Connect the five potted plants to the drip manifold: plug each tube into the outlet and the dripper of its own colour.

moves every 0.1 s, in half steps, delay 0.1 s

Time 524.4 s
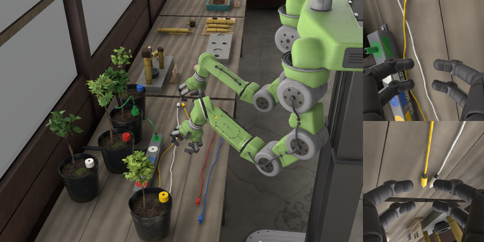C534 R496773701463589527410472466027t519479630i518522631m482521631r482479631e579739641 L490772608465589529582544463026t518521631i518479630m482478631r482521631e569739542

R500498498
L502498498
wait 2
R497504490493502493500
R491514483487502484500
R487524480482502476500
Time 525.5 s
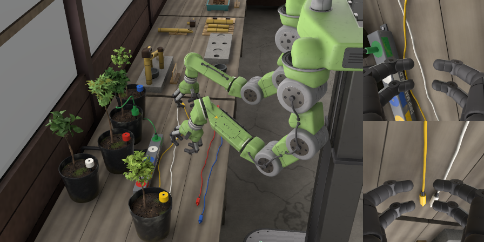C534 R493782696491599506404493473027t519479630i518522631m482521631r482479631e564731650 L490773608465589529582544463026t518521631i518479630m482478631r482521631e569739542

R497520496482502474500
R500520498490502485500
R502522498
R504518497
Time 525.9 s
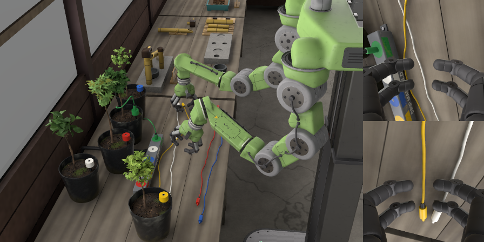C534 R492786696501600500403501474027t519479630i518522631m482521631r482479631e557727654 L490773608465589529582544463026t518521631i518479630m482478631r482521631e569739542

R502510500
R498504514
R494500529
R493500523
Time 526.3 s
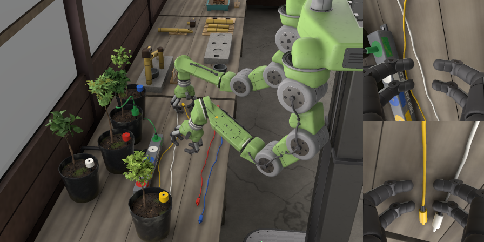C534 R492788699500600500403500474027t519479630i518521631m482521630r482479631e556726656 L490772607465589529582544463026t518521631i518479630m482478631r482521631e569739542

R497500508
hold
hold
hold
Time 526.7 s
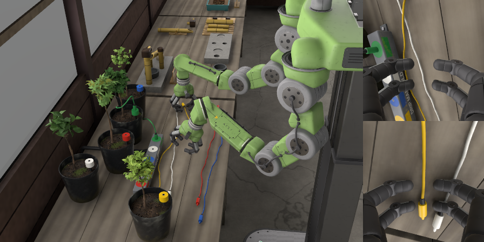C534 R491788700500600500403500474027t519479630i518521630m482521630r482479630e555726657 L490772608465589529582544463026t518521631i518479630m482478631r482521631e569739542

Rr500499500
Rm500500501
Rt500502500i500497500m500498500r500502500
Rt500504500i500495500m500495500r500505500
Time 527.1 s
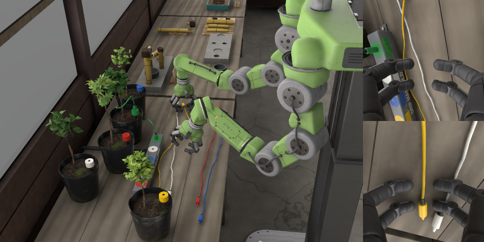C534 R491788700500600500403500474026t519479630i518521630m482521630r482479630e555726657 L490772608465589529582544463026t518521631i518479630m482478631r482521631e569739542

R504500499500502500500t500504500
Rt500504500i500495500m500495500r500505500
Ri500495500m500495500r500505500
Rt500503500i500495500r500505500
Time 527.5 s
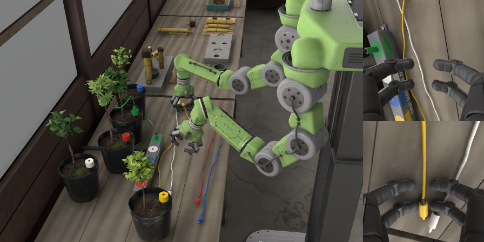C534 R491788700500600500403500475015t519484630i518515630m482516630r482485630e556726657 L490772608465589529582544463026t518521631i518479630m482478631r482521631e569739542

Rt500503500i500495500m500495500r500505500
Rt500503500i500495500m500495500r500502500
Rt500503500i500495500m500501500r500499500
Rt500504500i500495500m500501500
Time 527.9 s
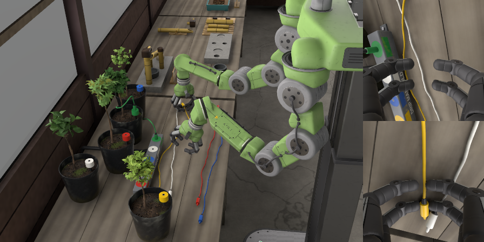C534 R491788700500600500403500475006t519487630i518510631m482514631r482487631e556726657 L490772608465589529582544463026t518521631i518479630m482478631r482521631e569739542

Ri500495500
Rt500504500i500495500
Rt500504500i500495500
Rt500504500i500495500
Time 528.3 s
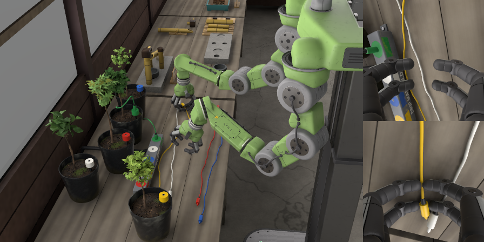C534 R491788700500600500403500475000t519490631i518506631m482515631r482486631e556726657 L490772608465589529582544463026t518521631i518479630m482478631r482521631e569739542

Rt500500499i500499499
Rt500511492i500483487m500483490r500517490
Rt500520483i500470472m500470477r500530477
R502500498t500527475i500464459m500464465r500536464
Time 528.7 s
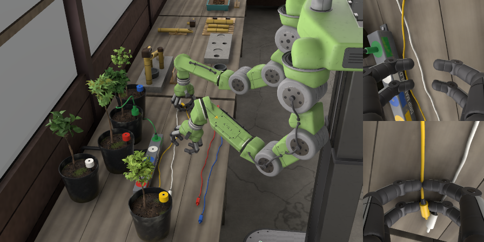C534 R491788700500600500403500475000t519492630i518506630m482512628r482489629e555726657 L490772608465589529582544463026t518521631i518479630m482478631r482521631e569739542

Rt500526477i500464461m500465468r500535467
Rm500466469
Rt501525477i500463460m500465469r500535468
Rt501525477i500461460m500464469r500536468
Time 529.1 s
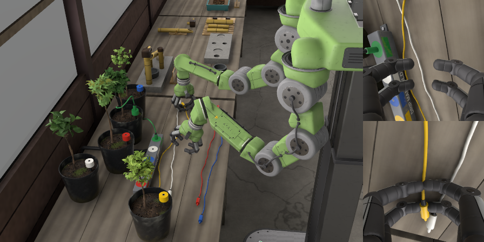C534 R492788700500600500403500475000t517494629i518506630m482512628r482489628e556726657 L490772608465589529582544463026t518521631i518479630m482478631r482521631e569739542

Ri500461459
hold
Rt501526476i500461458m500463468r500537467
Rt501526475m500463467
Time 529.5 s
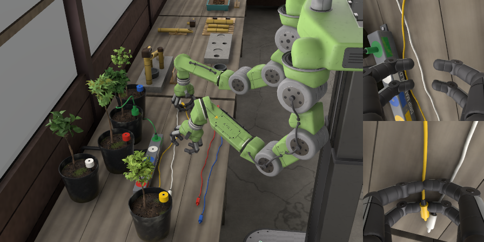C534 R491788700500600500403500475000t517494630i518506631m482511628r482489629e556726657 L490772608465589529582544463026t518521631i518479630m482478631r482521631e569739542

Ri500461457r500537466
hold
hold
hold
hold
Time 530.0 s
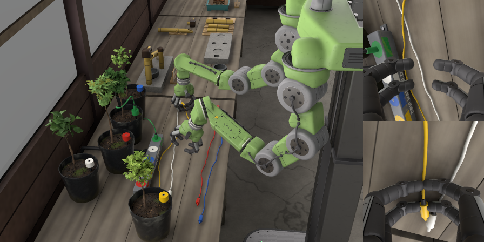C534 R492787700500600500403500475000t518494631i518506632m482511629r482489629e555726657 L490772608465589529582544463026t518521631i518479630m482478631r482521631e569739542

hold
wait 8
R504476497503508504500
R508452497503516510500
R522436497502528516500
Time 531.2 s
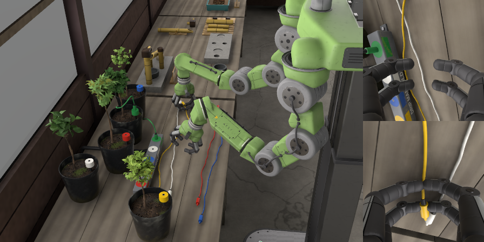C534 R492783700497600501402497480000t518494631i518506632m482511629r482489629e558726655 L490773608465589529582544463026t518521631i518479630m482478631r482521631e569739542

R540438496499538518500e550516485
R566436496492546517500e558518483
R587434499488548514500e564506482 Le498500500
R602430505487544508500
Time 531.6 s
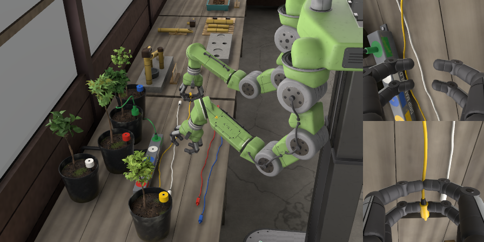C534 R504770700485599500402485511000t518494631i518506632m482511629r482489629e570729651 L490772608465589529582544463026t518521631i518479630m482478631r482521631e569739542

R609432510490534503500
R615434515497522496500
R620438519506514489500
R623446528518506485500
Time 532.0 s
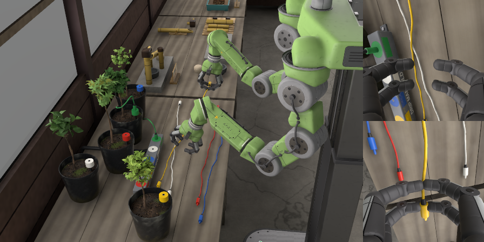C534 R530755703486599503405486529000t518494631i518506632m482511629r482489629e582725647 L490772608465589529582544463026t518521631i518479630m482478631r482521631e569739542

R622458535526502482500
R616470533530502481500
R607482527530506485500
R601490513529512492500
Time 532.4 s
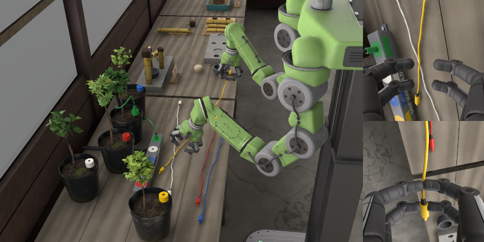C534 R550750710495598521405489529000t518494631i518506632m482511629r482489629e589727640 L490772608465589529582544463026t518521631i518479630m482478631r482521631e569739542

R599494502526520496500
R600494504521526505500
R597492514518528512500
R582494532512522512500
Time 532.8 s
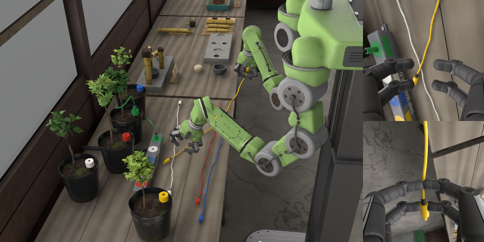C534 R570749712497593537411480542000t518494631i518506632m482511629r482489629e597734630 L490772607465589529582544463026t518521631i518479630m482478631r482521631e569739542

R562496548508516511500
R544498552503510510500
R533498544503506506500
R520498525
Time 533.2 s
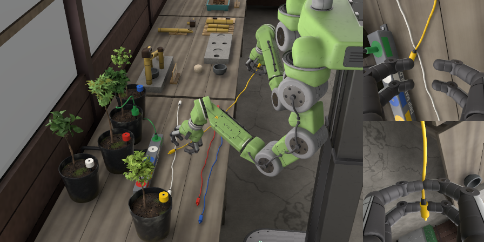C534 R580749722493591540417473548000t518494631i518506632m482511629r482489629e596735635 L490772608465589529582544463026t518521631i518479630m482478631r482521631e569739542

Re502462486
R502496498500500500500
hold
hold
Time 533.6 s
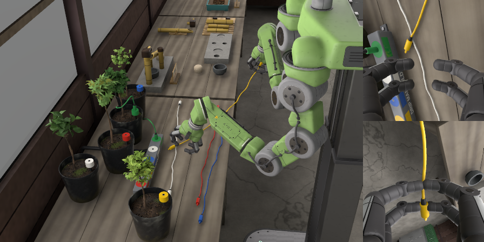C534 R581748723494591540417473548000t518494631i518506632m482511629r482489629e596735636 L490772607465589529582544463026t518521631i518479630m482478631r482521631e569739542

hold
L494506517495506497500
L487512534491514495500
L479518550487520492500
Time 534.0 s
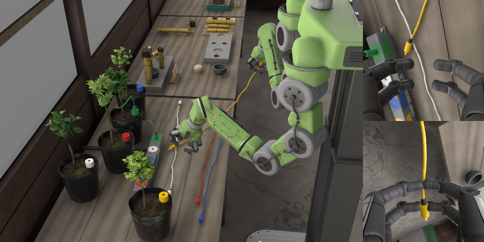C534 R581748723494591540417473548000t518494631i518506632m482511629r482489629e596735636 L489774611468591528581541458026t518521631i518479630m482478631r482521631e565738546

L476524556484526490500
L476528558480532487500
L479530552476536485500
L485526539478536487500
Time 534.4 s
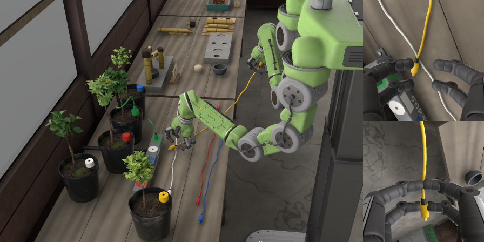C534 R581749723494591540417473548000t518494631i518506632m482511629r482489629e596735636 L484780623482596519573526436026t518521631i518479630m482478631r482521631e552731559

L491524522482530488500
R504498497 L495522509491518493500
L498522502
L500518498
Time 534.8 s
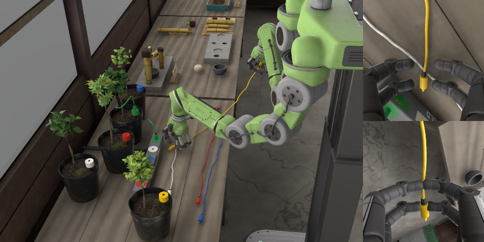C534 R581749724494591540417473548000t518494631i518506632m482511629r482489629e596735635 L483786626490599513564516425026t518521631i518479630m482478631r482521631e546726565

L500512498
hold
hold
L500504500500500500500r500500502
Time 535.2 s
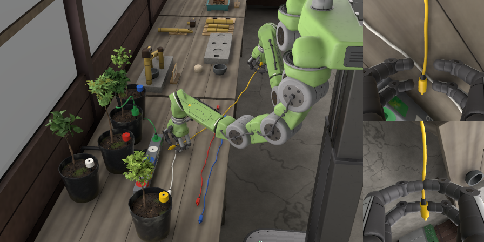C534 R581748723493591540417473548000t518494631i518506632m482511629r482489629e596735636 L483787626489599513564517425026t518521631i518479630m482478631r482521629e546726565

hold
L502504498
Lr500500503
hold
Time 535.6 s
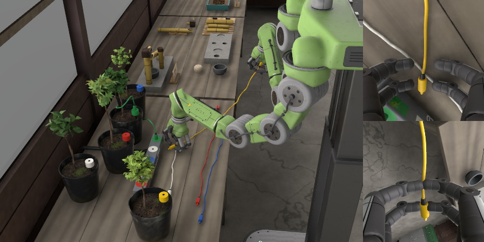C534 R581749723493591540417473548000t518494631i518506632m482511629r482489629e596735636 L483786626489599512564516425026t518521631i518479630m482478631r482521630e546726566

Lt500497500i500502500m500503500r500499502
L502506500502502500500t500495500i500505500m500505500r500496501
L504508501m500505500
L502508502502502500500t500497500i500505500m500505500r500501501
L502506502t500497500i500505500m500505500
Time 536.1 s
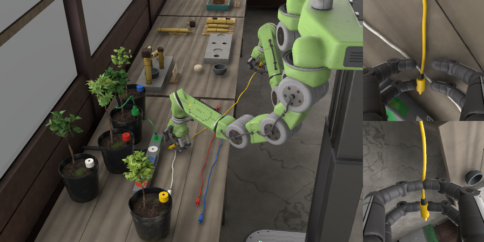C534 R581748723493591540417473548000t518494631i518506632m482511629r482489629e596735636 L483787626489599512563516424016t518516631i518484630m482484631r482519629e546726566

Li500505500m500499500
Lt500497500i500505500m500499500
Lt500497500i500505500m500498500
Lt500497500i500505500r500502502
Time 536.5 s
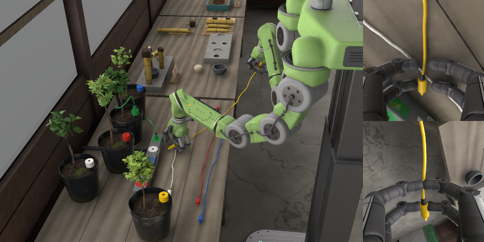C534 R581749723494591540417473548000t518494631i518506632m482511629r482489629e596735636 L483787626489599512563516424008t518513631i518489630m482484631r482520628e546726566

Lt500497500i500505500
Lt500497500i500505500
Lt500497500i500505500
Lt500497500i500505500
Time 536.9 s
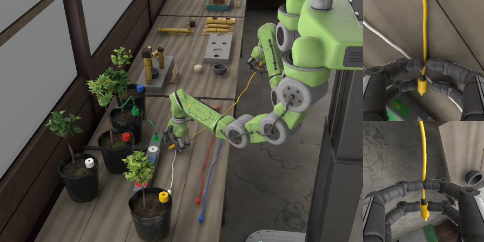C534 R581749723494591540417473548000t518494631i518506632m482511629r482489629e596735636 L483787626489599513563516424000t518510631i518494631m482483631r482520628e546726566

Lt500496500i500505500
Li500505499
Lt500499498i500503498m500501499
Lt500488490i500519486m500518490r500485494
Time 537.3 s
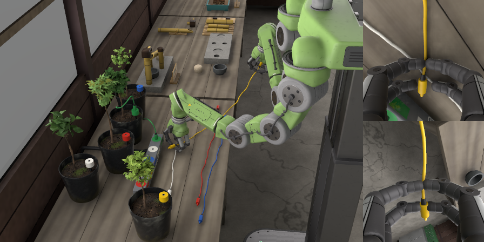C534 R581749723494591540417473548000t518494631i518506632m482511629r482489629e596735636 L483787626489599513563516424000t518509633i518495632m482484631r482520628e546726566

Lt500478481i500531470m500531477r500471482
Lt500472473i500536457m500535467r500464472
Li500536458m500531472r500468475
Lt501472474
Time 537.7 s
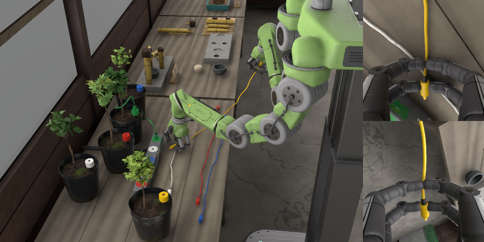C534 R581749724494591540417473548000t518494631i518506632m482511629r482489629e596735636 L483787627490599513563517424000t517510630i518496630m482491627r482514626e546726566

Lt501472476i500536461
hold
Li500536460m500531472
Lt501472474
